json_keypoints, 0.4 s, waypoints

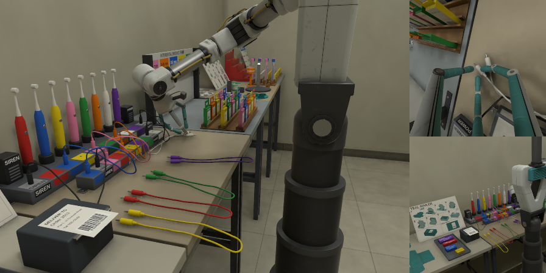R 480 -495 21, -22 -57 -79, 27 74 -61, 20, tips 0 -18 199, 13 7 199, -15 9 200. Base. Camera 45 644 391, 28 -91 -31, -96 -29 -1
{"arm": {"points": [506.1, -426.4, 115.7, 474.2, -510.2, 33.4, 485.3, -480.4, 8.6], "thumb": [0.0, -17.5, 199.1], "index": [13.3, 6.6, 198.9], "middle": [-14.7, 8.9, 199.9]}, "base": [0.0, 0.0, 0.000]}

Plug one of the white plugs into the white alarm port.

{"arm": {"points": [515.2, -429.6, 110.8, 483.1, -514.4, 29.2, 494.9, -482.8, 3.0], "thumb": [0.0, -18.0, 199.0], "index": [15.6, 9.6, 199.8], "middle": [-14.6, 8.9, 199.9]}, "base": [-0.1, -0.1, 0.000]}
